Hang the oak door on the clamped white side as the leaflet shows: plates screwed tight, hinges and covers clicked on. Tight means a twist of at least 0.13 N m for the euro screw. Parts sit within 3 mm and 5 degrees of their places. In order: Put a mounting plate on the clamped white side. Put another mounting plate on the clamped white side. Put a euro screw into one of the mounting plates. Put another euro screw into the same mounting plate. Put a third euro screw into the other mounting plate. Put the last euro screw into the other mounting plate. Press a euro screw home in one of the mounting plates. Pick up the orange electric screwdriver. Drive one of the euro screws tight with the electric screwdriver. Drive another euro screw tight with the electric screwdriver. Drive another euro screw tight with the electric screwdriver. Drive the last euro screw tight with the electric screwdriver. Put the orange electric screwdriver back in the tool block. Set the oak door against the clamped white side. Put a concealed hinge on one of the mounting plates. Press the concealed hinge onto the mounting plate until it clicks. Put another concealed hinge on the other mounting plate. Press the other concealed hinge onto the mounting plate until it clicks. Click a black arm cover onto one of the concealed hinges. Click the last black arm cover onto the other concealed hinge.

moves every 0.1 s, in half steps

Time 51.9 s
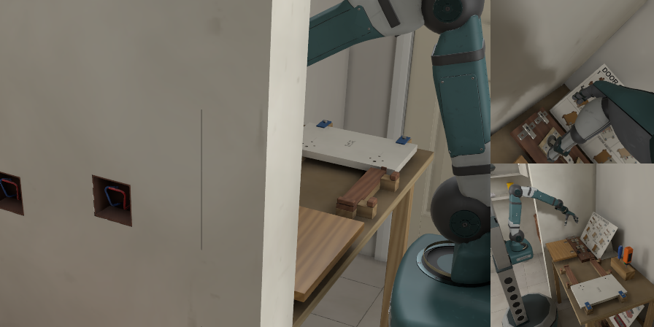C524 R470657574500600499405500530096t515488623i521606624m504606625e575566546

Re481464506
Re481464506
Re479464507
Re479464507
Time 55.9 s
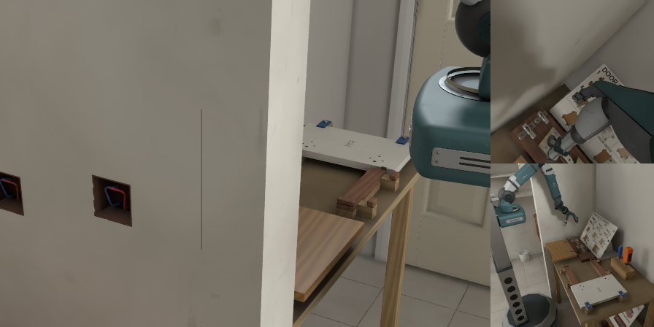C524 R470657575500600499405500530096t515488623i521606624m504606625e527521561

hold
hold
hold
hold
hold
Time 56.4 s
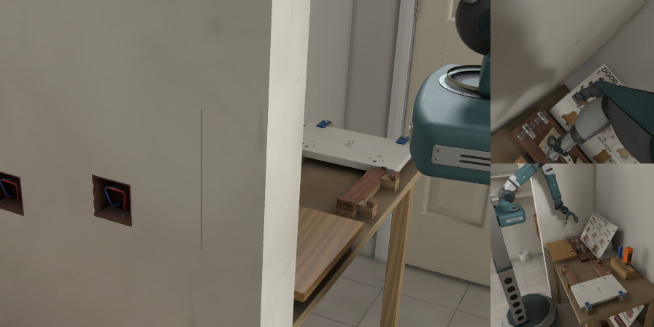C524 R470657575500600499405500530096t515488623i521606624m504606625e526521561

Ri498500500m500487500
Ri496500500m500461491
Ri495500500m501444468
Rm502453454
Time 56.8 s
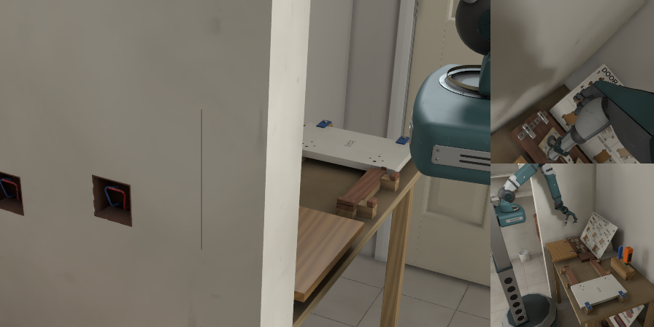C524 R470657575500600499405500530078t515488623i517605624m505557606e526521561

Ri498500500m502477460
hold
Rm500499492
hold
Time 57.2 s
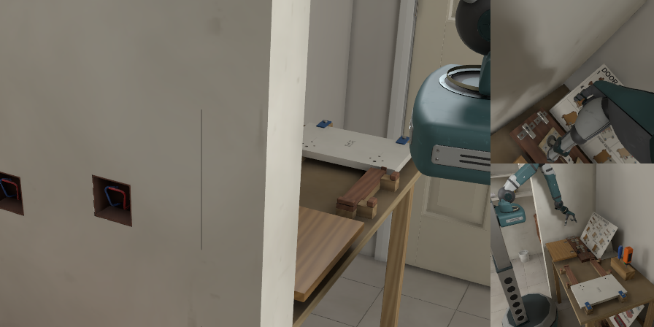C524 R470657575500600499405500530072t515488623i516605624m506544575e526521561

R507502515500506500500t500509501i499491501
R524504553497518503500t500512501i499489501
R539508588497528505500t500514501i500487501
R548510602496532506500t500512500i500487500
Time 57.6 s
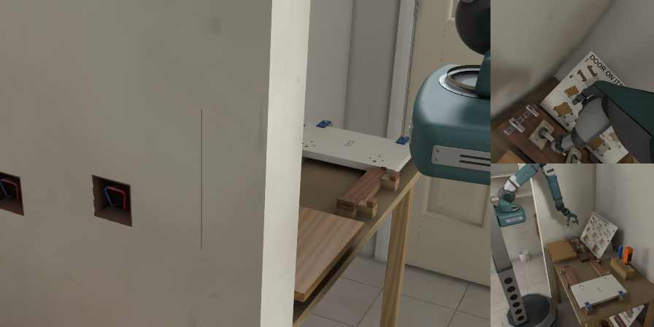C524 R475658587497600498410499544052t515501624i515592625m506544574e528521567

R552510601495534504500t500513500i500487500
R557510599497534505500t500513500i500488500
R563508597497534505500t500512500i500488500
R567508596497534505500t500511500i500488500
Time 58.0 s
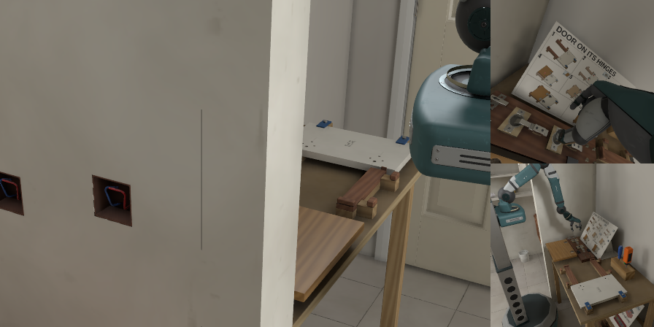C524 R485660604493600495422497562032t515514624i515578625m506544574e533523580

R570510593497534505500t500509500i500488500
R575510589498534507500t500509500i500495500
R578510584500534506500t500508500i500495500
R583510580500534506500t501505499i501492499
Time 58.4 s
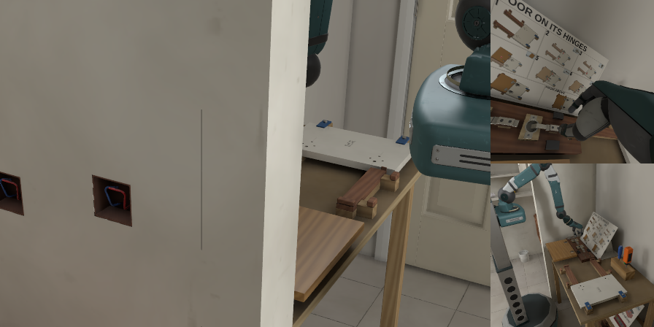C524 R501662625486599496443495582015t515526625i515568625m506543574e540525591

R588510577499534504500t500501500i500497500
R591510573497534505500t500509498i501491498m500500499
R594510568500534506500t499500500i499501500m501500500
R596510563500534506500t500507498i500492498m500500499
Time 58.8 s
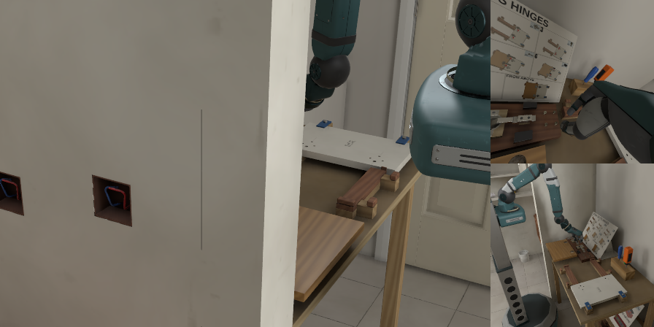C524 R517664638482598498462495592006t515531623i516561624m506543573e550527601

R601510558500534506500t500497501i499504501m500500501
R603510553500534506500
R604510548500534506500
R607510543502534506500
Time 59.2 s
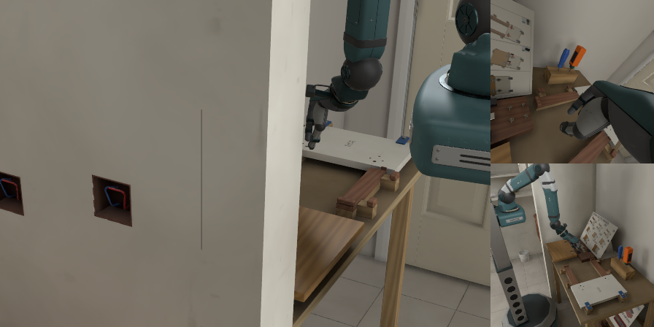C524 R540666651476597503489494599010t515529624i515564625m506544574e562530610

R609510538502534506500
R612510533502534506500
R612510529502534506500
R614510522502534506500
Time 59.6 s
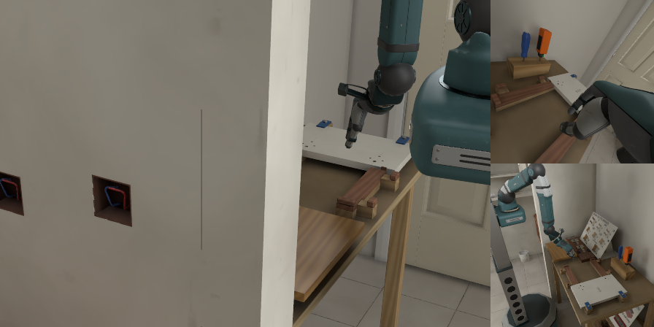C524 R562668658473596511515493599010t515529624i515565625m506544574e576533616

R612510516502534506500
R614510513502534508500
R597510508504530505500
R558506504
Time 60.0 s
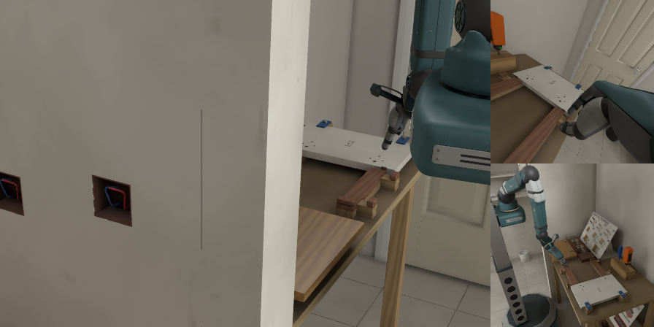C524 R583670661471594518536493593010t515529624i515565625m506544574e590536619

hold
hold
R502500499500500500500
B500500501
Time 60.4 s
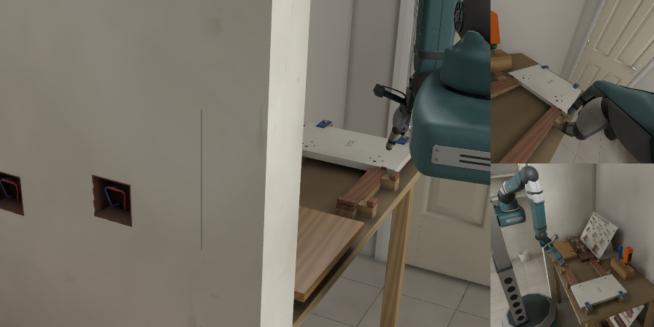C524 R584670661472594519537493593010t515529624i515565625m506544574e591536619

B500500506
B500500515
B500500526
R498498501 B500500534
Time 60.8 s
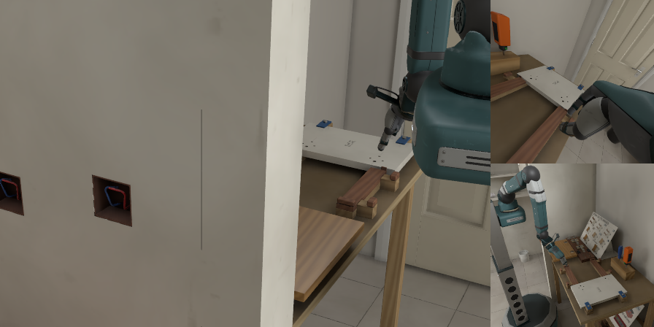C524 R577670659471594517532493595010t515529624i515565625m506544574e588536618

B500500542
B500500550
R499500498 B500500558
B500500564
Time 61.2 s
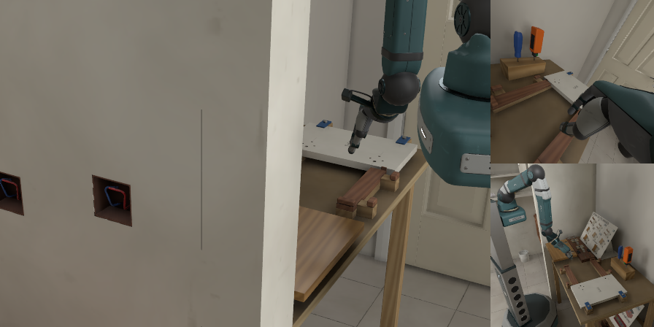C524 R559670653468594512517493598010t515529624i515565625m506544574e576536615

B500500569
B500500574
R498500501 B500500578
R497500499 B500500581
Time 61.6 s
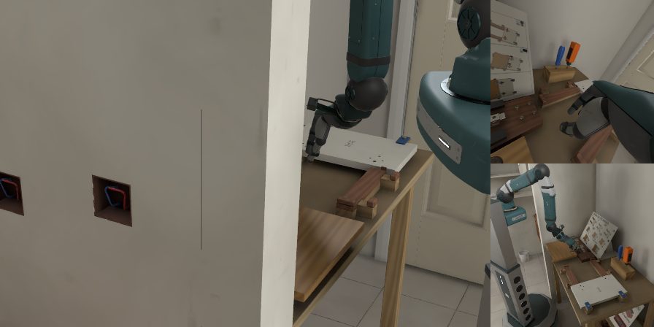C524 R534670640466594505495493600010t515529624i515565625m506544574e560536607

B500500583
B500500585
B500500584
B500500583
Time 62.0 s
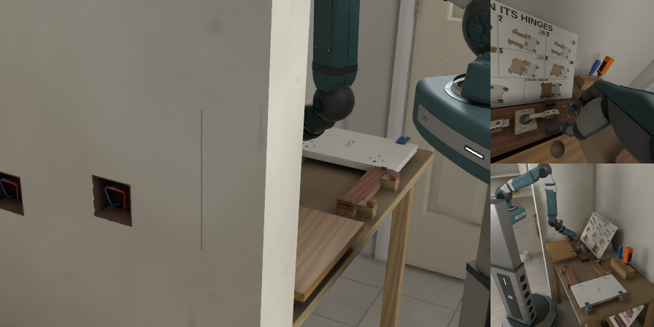C524 R513670622466594498473493596010t515529624i515565625m506544574e544536593

B500500581
B500500577
B500500573
B500500568
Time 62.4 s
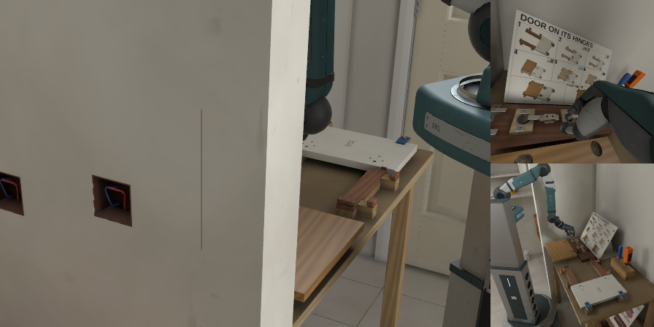C524 R496670598467594490452493587010t515529624i515565625m506544574e533536578

R500500500 B500500563
B500500555
B500500548
R501500502 B500500540
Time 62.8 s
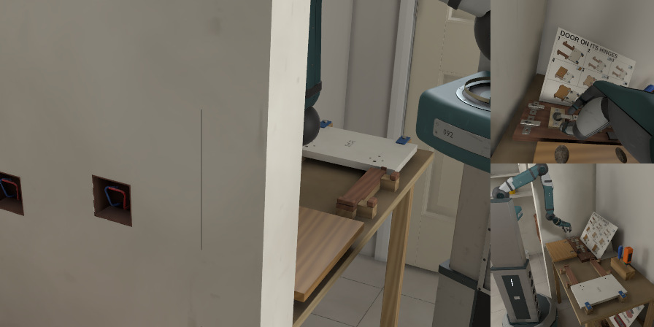C524 R487670577470594484437493577010t515529624i515565625m506544574e527536565

B500500531
B500500522
B500500513
R501500502 B498500507
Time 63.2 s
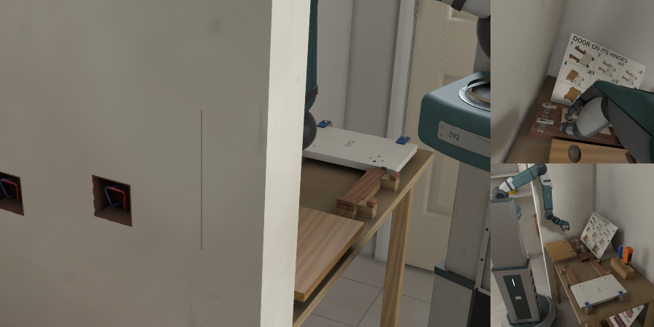C524 R485670570471594483432493573010t515529624i515565625m506544574e526536559

B491500508
B478500515
R503498501 B464499526
B453499535
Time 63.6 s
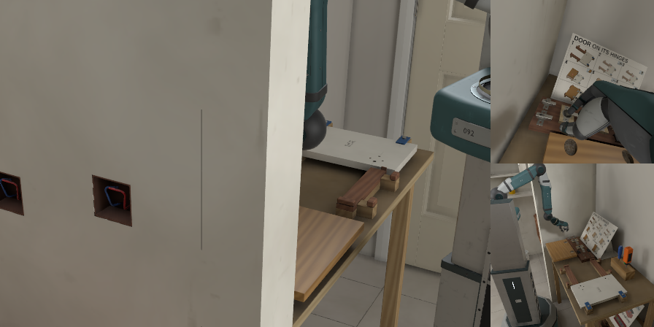C524 R489671571472594482429493570010t515529624i515565625m506544574e530536562

R503498501 B445498541
B439498545
B437497547
B439498544
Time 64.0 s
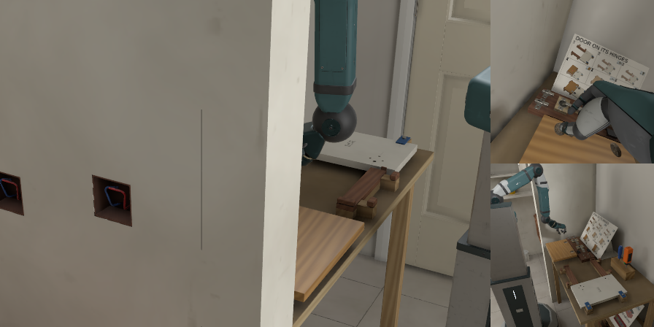C524 R503670575475594477420493559010t515529624i515565625m506544574e544536571

B444498540
B453498535
B464499527
B477499515
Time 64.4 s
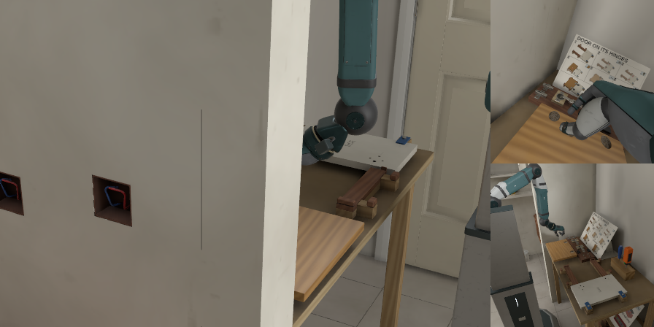C524 R512670580477594475415493552010t515529624i515565625m506544574e554536579

R497500499
hold
hold
hold
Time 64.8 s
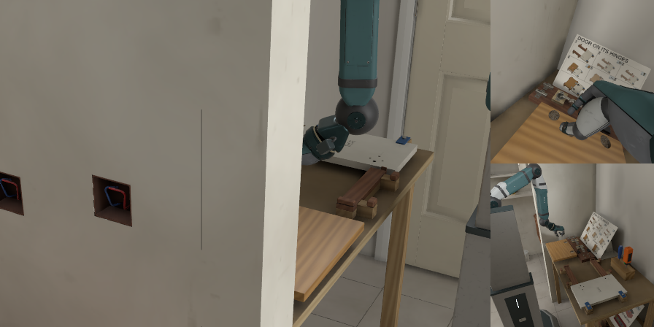C524 R512670580477594475414493551010t515529624i515565625m506544574e555536581

R503500503
hold
hold
hold
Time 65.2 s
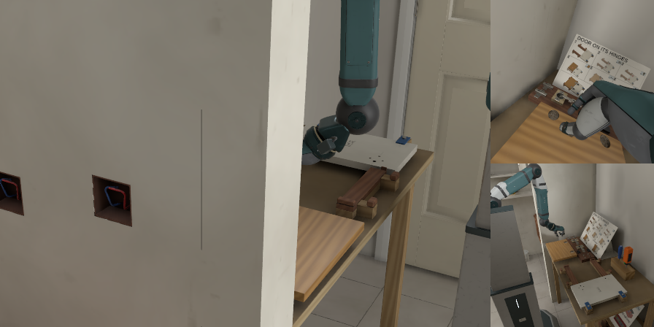C524 R513670580477594475414493551010t515529624i515565625m506544574e555536581

hold
R494502502
R463510502499498498500
R427520503501498496500
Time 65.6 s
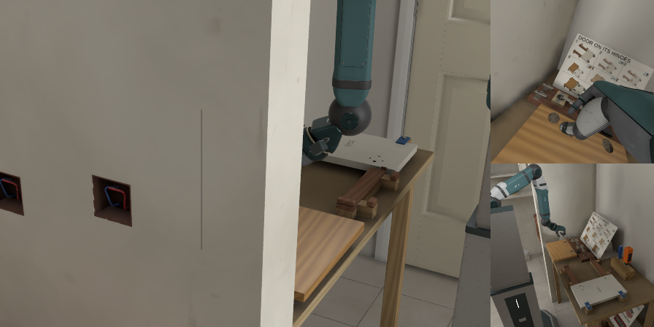C524 R507672580478594475414493551010t515529624i515565625m506544574e555537580

R411524504501498496500
R409524504501498496500
R411524506501498496500
R411524506501498496500
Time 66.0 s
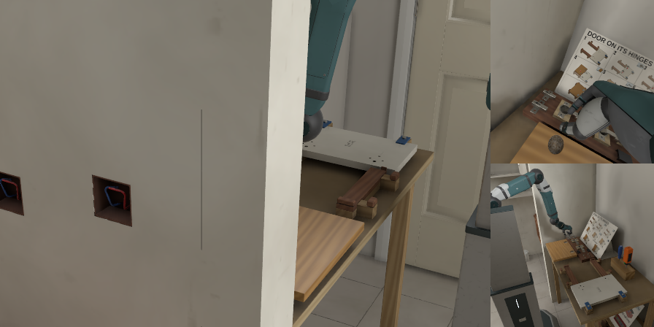C524 R488677581482595474413497549010t515529624i515565625m506544574e552544580

R410524506501498496500
R411524506501498496500
R428518505501498497500
R449512504501498497500
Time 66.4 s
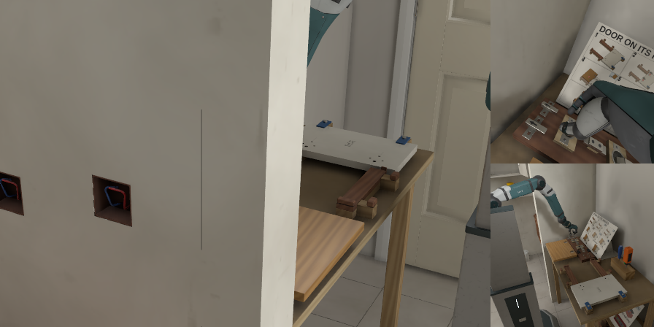C524 R473682581486596474412500548010t515529624i515565625m506544574e549555579

R468508504
R480506502
R490504501
hold
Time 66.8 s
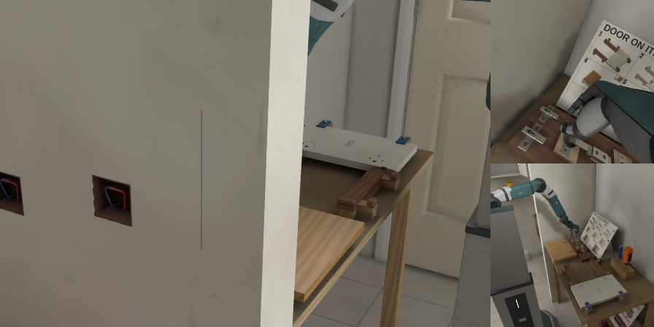C524 R467683581486596474412500547010t515529624i515565625m506544574e548559579

hold
R501498502
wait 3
R479524492498502501500
R461546483496502501500
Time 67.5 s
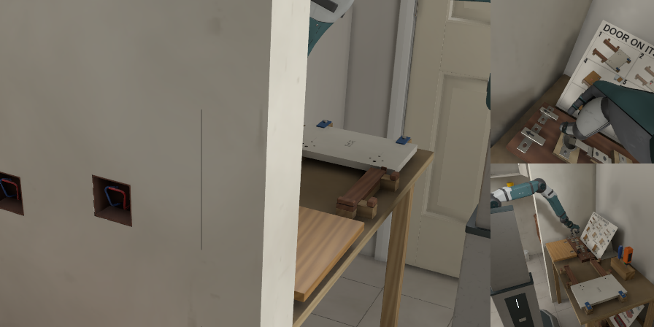C524 R466685581486595474412500548010t515529624i515565625m506544574e548562579

R465550482496500501500
R479538486499500503500
R492528490
R498522492
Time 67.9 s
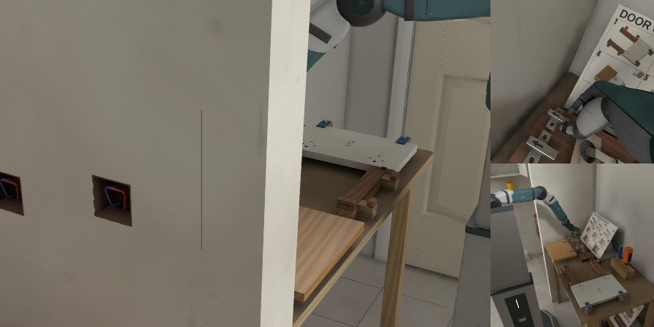C524 R461694578485595472412500547010t515529624i515565625m506544574e547573577

R496516495
R497512497500500500500
hold
hold
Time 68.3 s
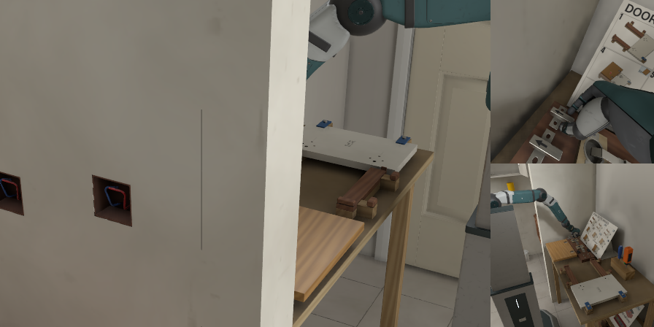C524 R460696577485595472412500547010t515529624i515565625m506544574e547576576

hold
Rt500506500i500495500
hold
hold
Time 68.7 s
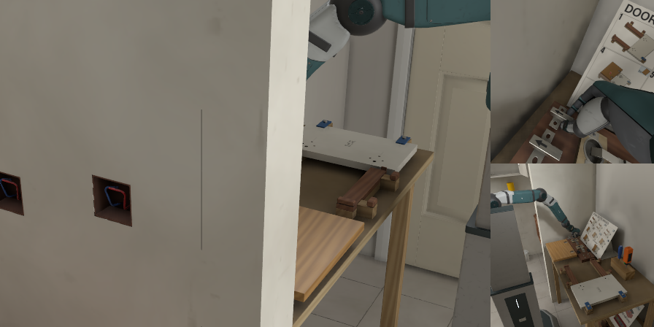C524 R460696577485595472412500547004t515533624i515561625m506543574e547576576

Rt500505500i501495500
Rt500504500i501495500
Rt500500499i500498500
Rt500505498i500495498m500500499
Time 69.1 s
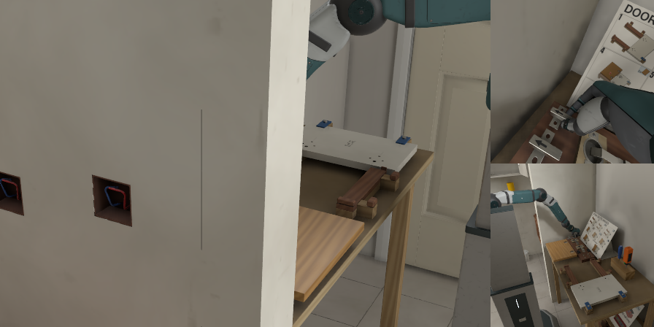C524 R460696577485595472412500547002t515535625i516559626m506543574e547576576

Rt501511496i502489496m500500497
Rt502516495i503486495
Ri502487495m500500497
R500496500i502486495m500500497
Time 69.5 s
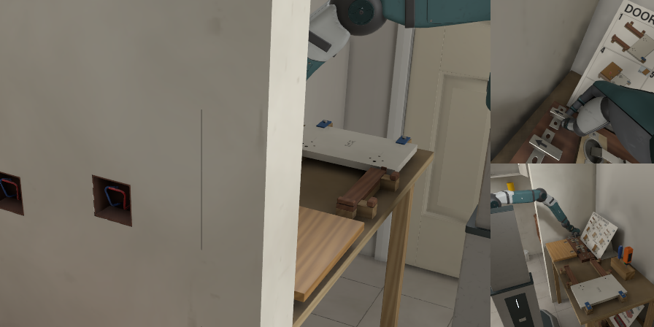C524 R460696577485595472412500547000t515536624i516558625m506544571e547576576

R500488500m500500497
R500482500m500500497
R500480500m500500497
R502470499
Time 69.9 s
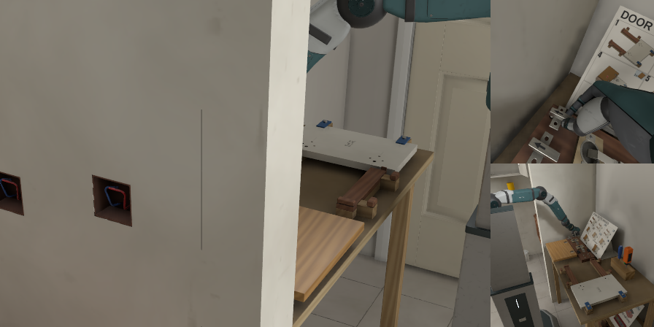C524 R460692577485595472412500547000t515536624i517557625m506544567e547573577

R506452500m500500497
R515450501
R530466501m500500497
R532484500501500497500
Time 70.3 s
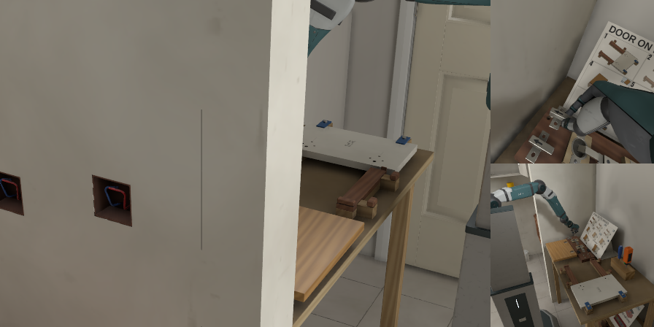C524 R463684577485595472412500547000t515536624i517557625m506544565e547562577

hold
Rm500501499
hold
R500500500500500500500
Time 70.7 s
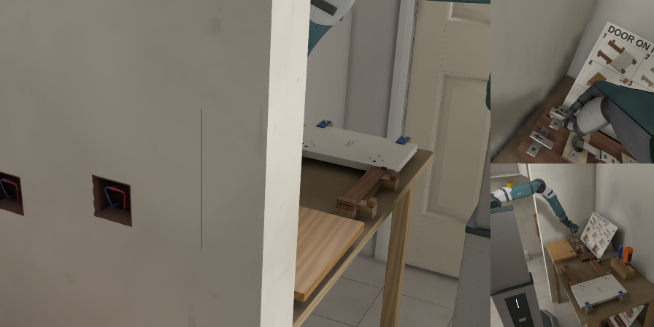C524 R465684578486595472412501547000t515536624i517557625m506545563e548560577

B498500500
B494500500
B487500499
B479500497
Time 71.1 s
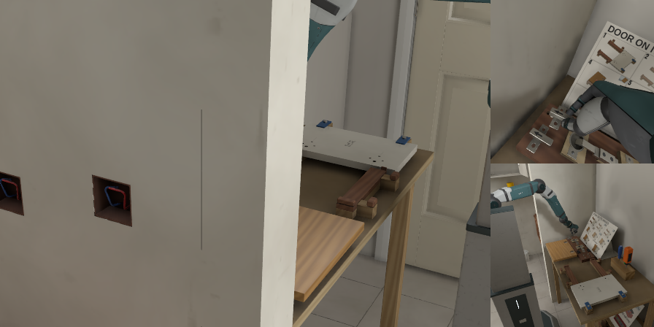C524 R467684578486595472411501546000t515536624i517557625m506545563e549561578

R503498501 B471500494
B465501492
B459501491
B452501493
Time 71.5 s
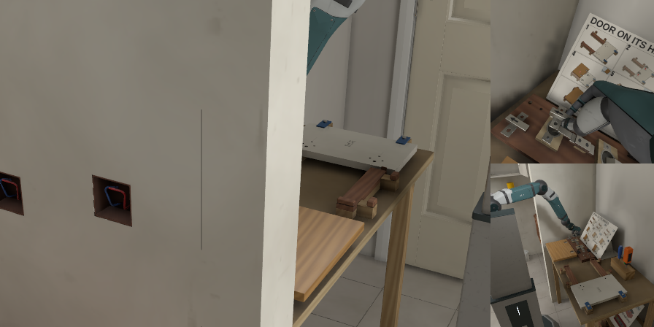C524 R473684591486595472411501546000t515536624i517557625m506545563e555560591

B446501494
B442502494
B438502495
B434502498
